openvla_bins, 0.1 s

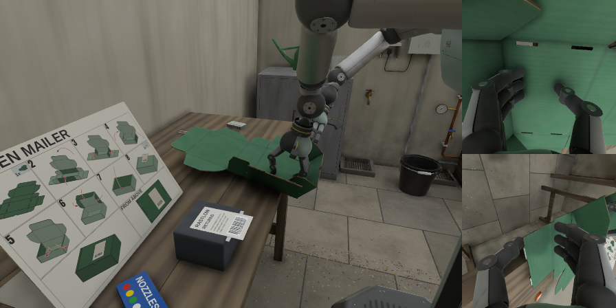R 303 -36 1130, -41 89 -20, -11 -27 -96, 50, tips 0 -35 145, 23 33 147, 0 33 147, -23 33 147. L 167 63 888, -21 85 49, -91 -36 22, 50, tips 0 35 145, 23 -33 146, 0 -33 147, -23 -33 147. Base. Camera 460, -1 -90 -43

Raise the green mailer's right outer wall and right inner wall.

127 119 119 128 127 129 101 128 128 128 128 128 128 128 128 128 128 128 128 128 128 128 128 128 128 103 128 128 128 128 128 128 128 128 128 128 128 128 128 128 128
